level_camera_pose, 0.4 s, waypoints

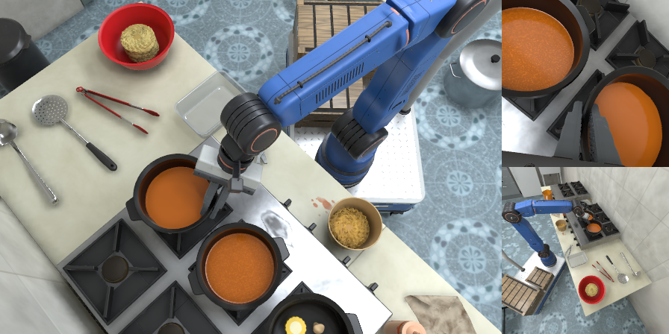R -95 901 229, -34 86 -37, -93 -26 27, 11. Camera 1832, 0 94 35, 100 0 0
R476725307466586463407474527011

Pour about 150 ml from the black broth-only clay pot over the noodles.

R476724308463586464408472527000
